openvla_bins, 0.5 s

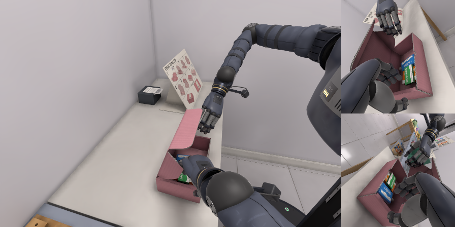R 138 53 659, -40 78 47, -18 44 -88, 41, tips 15 19 125, 21 75 126, 4 76 125, -13 76 122, -28 78 109. L 70 196 469, -18 71 68, 3 70 -72, 41, tips 15 -19 124, 21 -75 125, 4 -75 125, -12 -76 122, -27 -78 109. Base. Camera 543, -4 -83 -56

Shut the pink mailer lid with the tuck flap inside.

128 128 128 128 128 128 110 128 128 128 128 128 128 128 128 128 128 128 128 128 128 128 125 132 122 129 134 126 109 128 128 128 128 128 128 128 128 128 128 128 128 128 129 128 128 128 128
